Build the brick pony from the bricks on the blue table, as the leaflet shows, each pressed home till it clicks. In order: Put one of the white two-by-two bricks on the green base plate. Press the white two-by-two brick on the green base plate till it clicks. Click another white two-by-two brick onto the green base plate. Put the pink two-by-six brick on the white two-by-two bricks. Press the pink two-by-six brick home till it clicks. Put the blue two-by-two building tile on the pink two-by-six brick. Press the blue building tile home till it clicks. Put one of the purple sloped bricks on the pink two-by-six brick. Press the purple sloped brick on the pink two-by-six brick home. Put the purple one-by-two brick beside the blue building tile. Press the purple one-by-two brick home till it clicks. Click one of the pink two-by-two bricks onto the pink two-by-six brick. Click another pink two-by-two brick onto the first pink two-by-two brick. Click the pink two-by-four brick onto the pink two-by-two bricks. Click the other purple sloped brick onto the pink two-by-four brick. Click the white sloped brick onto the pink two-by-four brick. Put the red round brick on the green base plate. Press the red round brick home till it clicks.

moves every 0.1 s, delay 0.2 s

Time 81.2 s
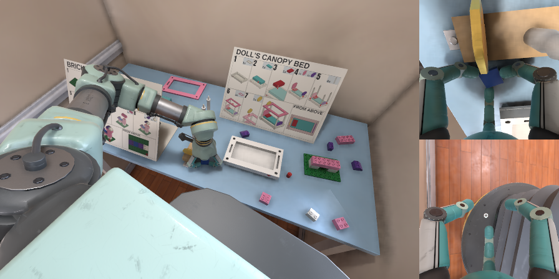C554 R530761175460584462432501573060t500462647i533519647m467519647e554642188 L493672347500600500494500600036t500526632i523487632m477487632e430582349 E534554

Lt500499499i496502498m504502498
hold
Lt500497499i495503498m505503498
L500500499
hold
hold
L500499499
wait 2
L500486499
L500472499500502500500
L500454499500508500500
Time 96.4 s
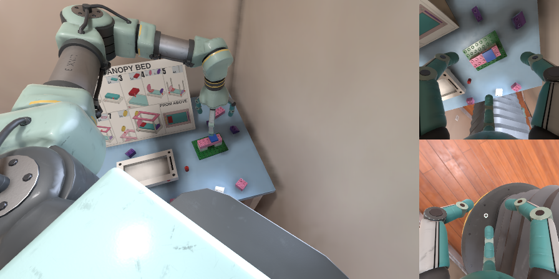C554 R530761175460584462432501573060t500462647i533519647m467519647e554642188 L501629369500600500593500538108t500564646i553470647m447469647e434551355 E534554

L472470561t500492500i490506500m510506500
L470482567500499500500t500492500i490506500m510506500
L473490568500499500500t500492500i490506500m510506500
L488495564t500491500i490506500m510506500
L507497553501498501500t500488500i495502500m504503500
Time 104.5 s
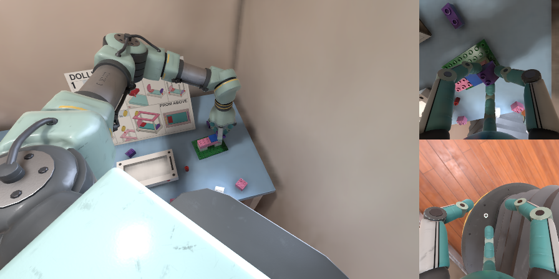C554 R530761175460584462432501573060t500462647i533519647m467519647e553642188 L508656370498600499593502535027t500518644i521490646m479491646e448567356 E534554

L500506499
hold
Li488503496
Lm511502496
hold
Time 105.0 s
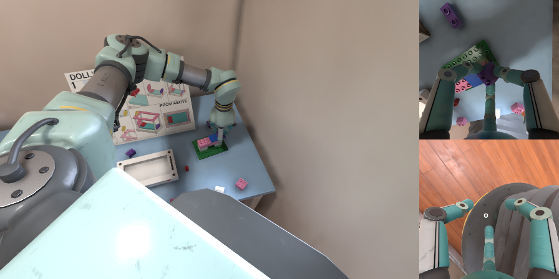C554 R530761176460584462432501573060t500462647i533519647m467519647e554642189 L509657371498600499593502536026t500517644i521491646m479491645e448567357 E534554

Li489503496
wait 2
L499500498
L499498498i491502498m509501498
L499497499t500499500i497501499m503500499
Lt500501500i501500500m499500500
Lt500502500i501499500m498499500
Lt500504500i502498500m498498500
Lt500504500i503498500m497498500
hold
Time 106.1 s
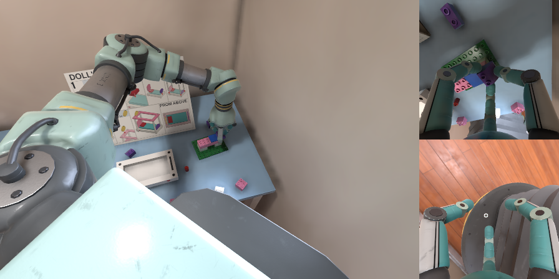C554 R530761175460584462432501573060t500462647i533519647m467519647e553642188 L508656370498600499593502535029t500518644i523490646m477490646e448567356 E534554

Lt500505501i501499500m499498500
Lt500506501i500498500
Lt500506502m500498501
Li500498501m500498501
Lt500502501
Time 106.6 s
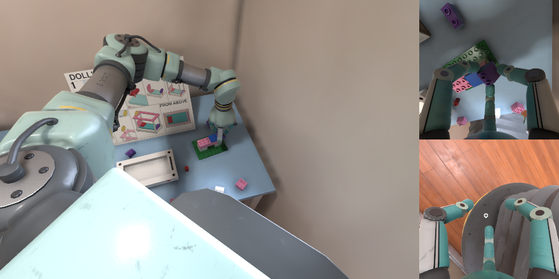C554 R530761175460584462432501573060t500462647i533519647m467519647e553642188 L508656370498600499593502535038t500525645i525487646m475488646e447567356 E534554

Lt500501500
Lt500501500
hold
L500498498
L500493498
L500487498
L500481499
L500479499t500496500i496502500m504502500
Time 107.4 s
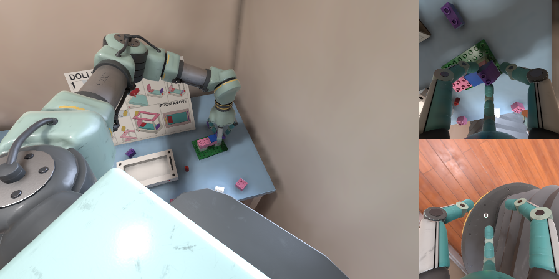C554 R530761175460584462432501573060t500462647i533519647m467519647e553642188 L508656370498600499593502535042t500529646i525486647m474486647e447567356 E534554

L500483499501499499500t500488500i489506500m510506500
L500489498501498498500i489506500m510506500
Lt500491500m508504500
L499498498501498499500t500496499i494503498m506503498
Lt500497500i497502500m503501500
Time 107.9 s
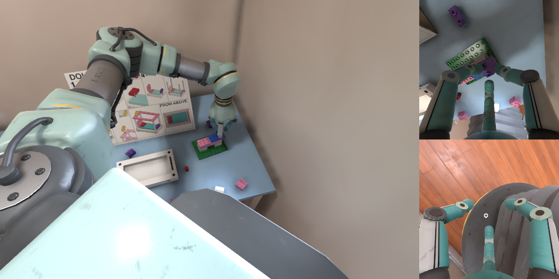C554 R530761175460584462432501573060t500462647i533519647m467519647e553642188 L508650370499600500593501537022t500519647i516491647m483490647e446564357 E534554

Lt500498500i497502499m503502499
Lt500496498i494504497m506503497
L500499499t500499500i498501500m501501500
L500500499t500497499i496502498m504502499
Lt500501501i501499501m498499501
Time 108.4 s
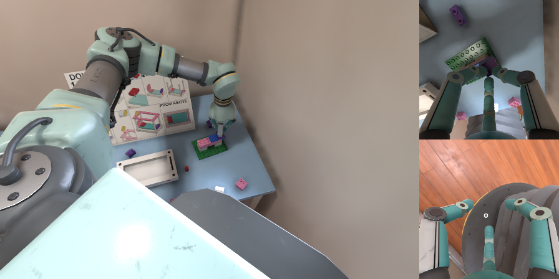C554 R530761175460584462432501573060t500462647i533519647m467519647e553642188 L508650370500600500593500538008t500513645i510495645m490494645e445564356 E534554

L500502499t500501501i503498501m498499501
L500503499
L500504499
L500504499
L500505499
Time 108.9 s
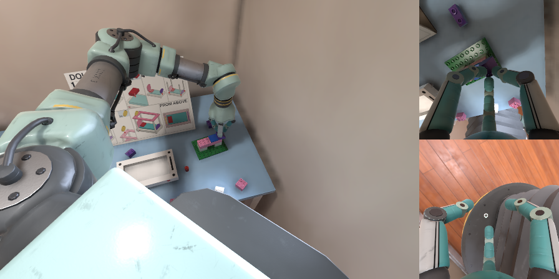C554 R530761175460584462432501573060t500462647i533519647m467519647e553642188 L508651370500600500593500538011t500514647i511493646m488493646e445564356 E534554

L500506498i501500501m500500501
hold
hold
hold
L499501499m498501502
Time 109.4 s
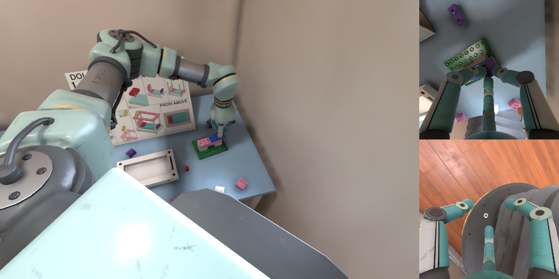C554 R530761176460584462432501573060t500462647i533519647m467519647e554642189 L509652370500600500592500538011t500514647i511493646m489492646e446565357 E534554

L499496499t500504500i506498502m493499502
L499488500500499500500t500511500i513494502m486495502
L498480501500496500500i515493501m484493501
L496478507500486499500i509495500m491495500
L492481514500476499500i501499499m499498499
L489488521500467500500m502500499e495496500
L487493526500461500500e497498500
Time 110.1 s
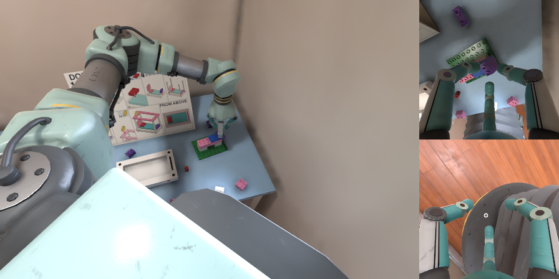C554 R530761175460584462432501573060t500462647i533519647m467519647e553642188 L508648370500600500591500542037t500525647i524487647m476487647e444562356 E534554

L487496529500458500500e496501499
L486498529500457500500i499500500
L486499529500457500500
L486502529500457500500
L487505528501457500500
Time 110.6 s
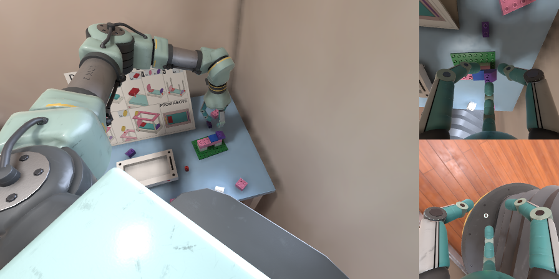C554 R530761175460584462432501573060t500462647i533519647m467519647e554642188 L504645380500600500560500580035t500525647i522487647m477487646e442562356 E534554

L487510526501456500500
L489516523500456500500
L491521519500457500500
L494523513500460500500
L496522507500465500500
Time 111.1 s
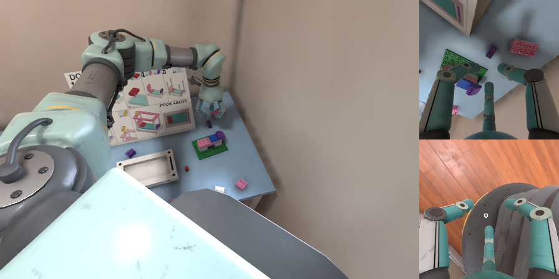C554 R530761175460584462432501573060t500462647i533519647m467519647e554642188 L499648391500600500506500600035t500525647i522487647m478487646e442566356 E534554

L498516503501476500500
hold
hold
hold
hold
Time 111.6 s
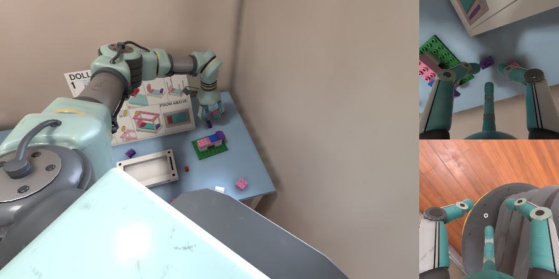C554 R530761175460584462432501573060t500462647i533519647m467519647e553642188 L497656395500600500465500594035t500525647i522487647m478487646e444572355 E534554

hold
L500507498
L500515497499501501500
L500523497
L500524498
L500522498500500500500
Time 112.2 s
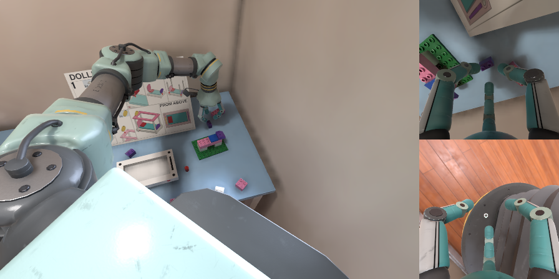C554 R530761175460584462432501573060t500462647i533519647m467519647e554642188 L497658395500600500464500593035t500525647i522487647m478487646e445573355 E534554

L500517498
L499511498
hold
hold
Lt500496500i496502500m503502500
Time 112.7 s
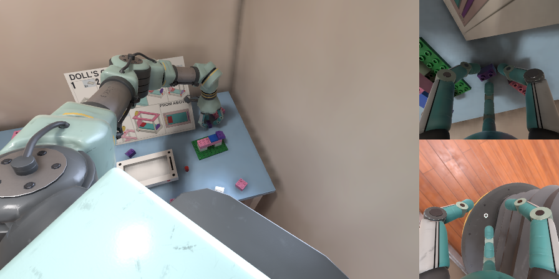C554 R530761175460584462432501573060t500462647i533519647m467519647e553642188 L497666394500600499464501593035t500525647i522487647m478487646e448578353 E534554

Lt500495500i491505500m509505500
Lt500495500i495503500m509505500
L500498499t500495500i495503500m504502500
Lt500495500i497502500m503502500
Lt500498499i496502499m503502499
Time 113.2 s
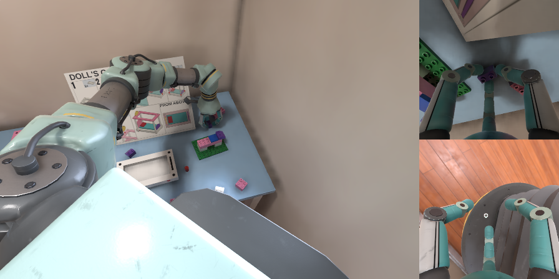C554 R530761175460584462432501573060t500462647i533519647m467519647e553642188 L497667394500600500464500593022t500521647i516491647m484491647e448579353 E534554

Lt500496497i493504496m508504496
hold
Lt500495498i492504496m508504496
Lm507504497
hold
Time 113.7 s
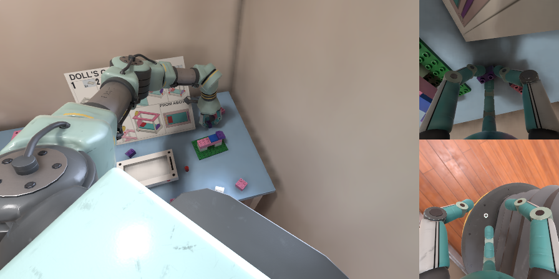C554 R530761175460584462432501573060t500462647i533519647m467519647e553642188 L497667394500600500464500593016t500517645i514492646m486492646e448579353 E534554

hold
L500485499
L500470498
L500452492
L499442481499500500500
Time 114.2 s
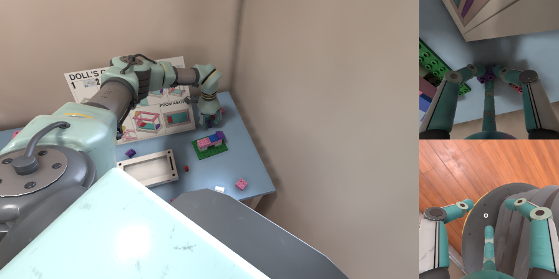C554 R530761175460584462432501573060t500462647i533519647m467519647e553642188 L497667394500600499464500593016t500517646i514492646m486493646e447578353 E534554

L498447462
L496459446498499500500
L495476436498499500500
L496489436
L497500446498500499500
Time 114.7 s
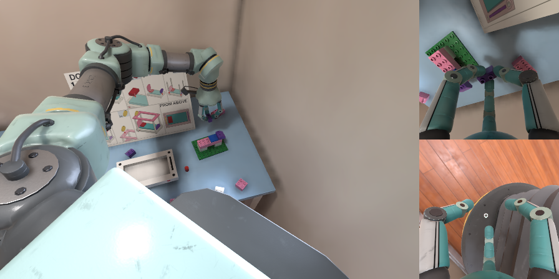C554 R530761175460584462432501573060t500462647i533519647m467519647e553642188 L496649386500600499464501593016t500517646i514492646m486493646e437568355 E534554

L498506459
L498505475
hold
L500500494499500500500
hold
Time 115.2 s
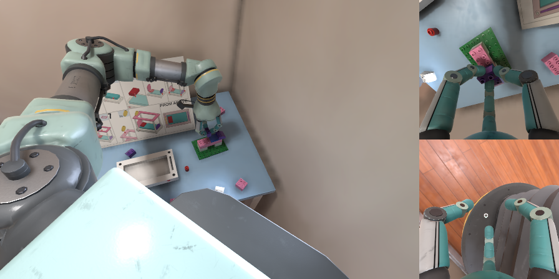C554 R530761175460584462432501573060t500462647i533519647m467519647e554642189 L495648367501600498463503593016t500517646i514492646m486493646e430568353 E534554

Lm508503497
hold
L500500499
L499508499501500499500
L499515499502501499500
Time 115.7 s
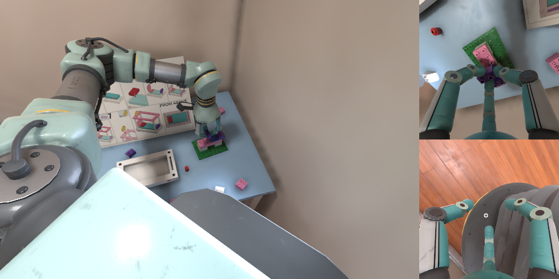C554 R530761175460584462432501573060t500462647i533519647m467519647e554642188 L495648366501600497463503593016t500517646i514492646m486492646e429568353 E534554

L499517499
L499513499
L500509499501500499500
L501505499
L501503499
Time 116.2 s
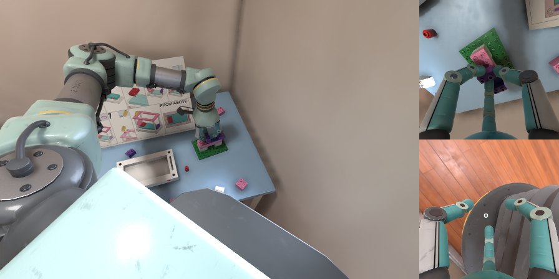C554 R530761175460584462432501573060t500462647i533519647m467519647e554642188 L495653366502600498464502593016t500517646i514492646m486492646e429570352 E534554

hold
L500501499
L500501499
L500502499
L500502499t500496499i492502497m509504496
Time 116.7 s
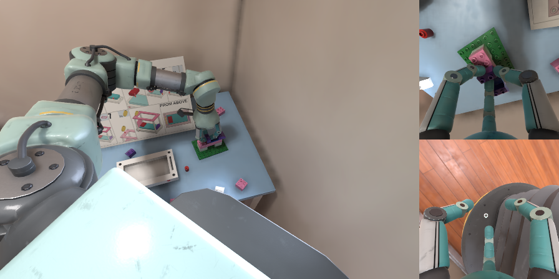C554 R530761175460584462432501573060t500462647i533519647m467519647e554642188 L495655366502600498464502593016t500517646i514492646m486492646e429572352 E534554

hold
hold
hold
L500502499t500492497i487506494m513507493
Lt500487494i481509489m519510488
L500504499i480510488m520511487
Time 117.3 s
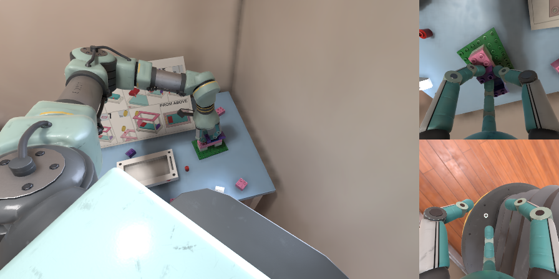C554 R530761175460584462432501573060t500462647i533519647m467519647e554642189 L495655366503600499464502593016t500517646i514492646m487492646e429572352 E534554

L500505499m519510488
L500507499
L500508499t500487494i479510488m520510488
L501510499t500487493i478510487m520511487
L500510498499500501500t500486493i477510487
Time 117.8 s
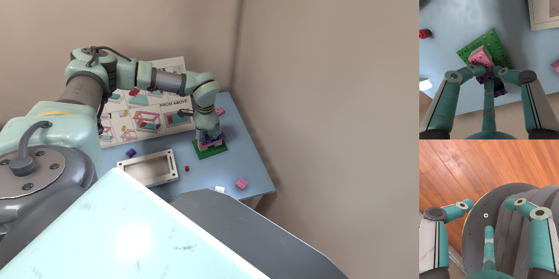C554 R531761176460584462432501573060t500462647i533519647m467519647e554642189 L495656367503600499464502593014t500515645i514493646m488493645e430572352 E534554

Lm519510489
Lt500485492i478511487m519511489
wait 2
L499503498
L499499498t500489494i483508490m514508492
L499498498t500496499i494503498m505503498
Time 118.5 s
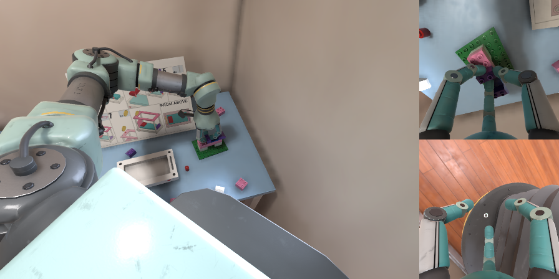C554 R531761176460584462432501573060t500462647i533519647m467519647e554642190 L496656367503600498464502593013t500516645i514494646m489494644e430573353 E534554

Lt500501500i501500500m500499500
Lt500502500i502499500m499499500
Lt500503500i502498500m498498500
Li502499500
hold
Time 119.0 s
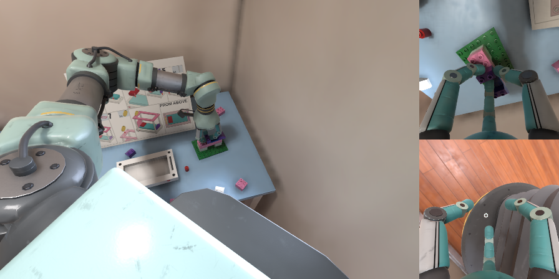C554 R530761175460584462432501573060t500462647i533519647m467519647e554642188 L495656366502600498464503593018t500518646i517493647m487493645e430572352 E534554

Lm499499500
hold
Lm499499500
hold
L500498499m499499500
Li501499500
hold
Li501499500m499499501
L500498499t500501500i501498500m498499501
L500493499t500502500m497499501e501494502
L500487499m497499501
L500481499m498499501
L500479498t500497501i496501500m502501501
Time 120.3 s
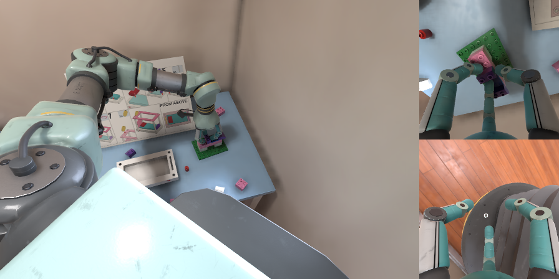C554 R530761175460584462432501573060t500462647i533519647m467519647e554642188 L495656366502600498464503593025t500521646i519490646m483490645e430572352 E534554

L501483498502500501500i496502500m503501501
L502490497502500502500t500496500i496502500m504502500
L502495497t500494500i496502500m505502500
L502498496i496502500m505503500
L502499496501500501500t500495500i496502500m504503500
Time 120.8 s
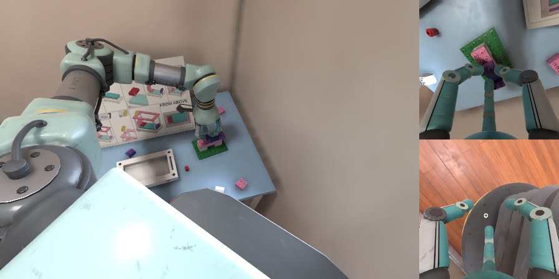C554 R530760175460584462432501573060t500462647i533519647m467519647e554642188 L495650366501600499464501593020t500518647i516491647m484491647e429568353 E534554

L502500496t500494500i496503500m505503500
L501500496t500495500i496503500m505503500
Lt500495500i495503500m505503500
Lt500494500i495503500m505503500
L500500499i495503500m505502500
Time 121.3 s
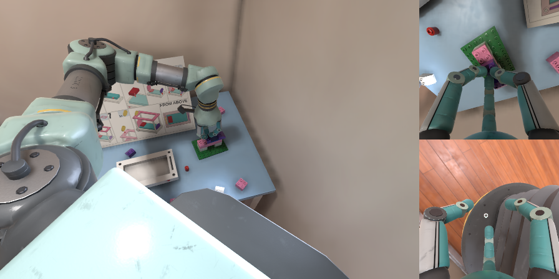C554 R530760175460584462432501573060t500462647i533519647m467519647e554642188 L496650365500600500464500593005t500510647i510494647m491495647e430568353 E534554

L500501499t500497498i496502498m505503498
L500503499t500494497i494504497m507504496
L500504499
L500505499i493504496m507505496
L500506499t500491496i490506495m510507494
